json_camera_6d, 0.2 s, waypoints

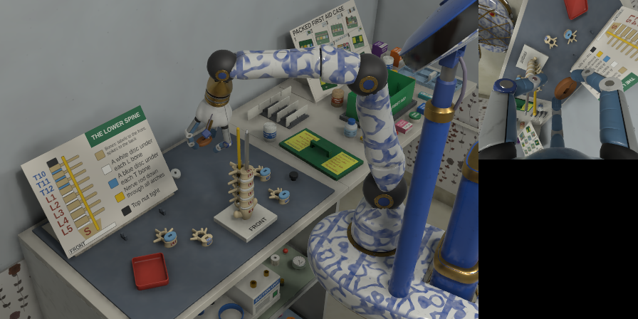R -80 -44 1571, -17 67 72, -74 -57 35, 47, tips 0 -28 144, 31 14 146, -30 13 146. Base. Camera 2102, -1 -79 -61
{"arm": {"position": [-0.080, -0.044, 1.571], "rotation": [-0.649, 0.475, -0.594, -0.741, -0.570, 0.354], "gripper": 0.047, "thumb": [0.000, -0.028, 0.144], "index": [0.031, 0.014, 0.146], "middle": [-0.030, 0.013, 0.146]}, "base": [0.000, 0.000, 0.000]}

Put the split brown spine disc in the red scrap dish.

{"arm": {"position": [-0.150, 0.020, 1.550], "rotation": [-0.605, 0.492, -0.625, -0.788, -0.481, 0.384], "gripper": 0.032, "thumb": [0.000, -0.029, 0.144], "index": [0.022, 0.013, 0.144], "middle": [-0.020, 0.011, 0.143]}, "base": [0.000, 0.000, 0.000]}
